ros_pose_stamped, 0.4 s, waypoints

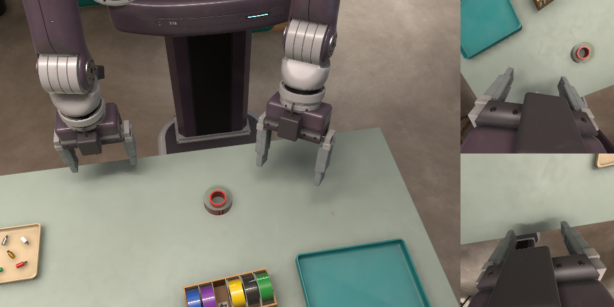R 375 -252 58, 0 0 -100, 0 -100 0, 94. L 459 70 85, 36 -10 -93, -58 -80 -13, 94. Camera 854 -101 727, -56 9 -82, 16 99 0
right_pose: {position: {x: 0.3749, y: -0.2518, z: 0.0578}, orientation: {x: -1.000, y: 0.000, z: 0.001, w: 0.000}}
right_gripper: {position: 0.0940}
left_pose: {position: {x: 0.4591, y: 0.0701, z: 0.0845}, orientation: {x: -0.931, y: 0.312, z: -0.189, w: 0.008}}
left_gripper: {position: 0.0940}

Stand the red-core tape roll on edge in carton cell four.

right_pose: {position: {x: 0.3752, y: -0.2519, z: 0.0574}, orientation: {x: -1.000, y: 0.000, z: 0.000, w: 0.000}}
left_pose: {position: {x: 0.4481, y: -0.0081, z: 0.0666}, orientation: {x: -0.832, y: 0.443, z: -0.306, w: -0.134}}
